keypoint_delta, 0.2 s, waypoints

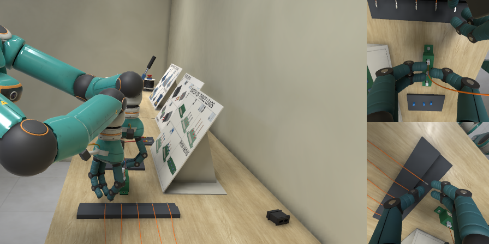R -160 397 862, 0 100 0, -79 0 62, 11, tips 0 -15 145, 12 14 146, -12 13 146. L -133 364 974, 0 100 1, -98 0 -18, 4, tips 0 11 129, 12 -10 131, -12 -10 130. Base. Camera 435, 2 22 98, 100 -9 0

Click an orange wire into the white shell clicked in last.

R499510499502500502502500502t500501500i500500500m500500500 L500500501504499501495499499t500497500i500505500m500505500 B499500500
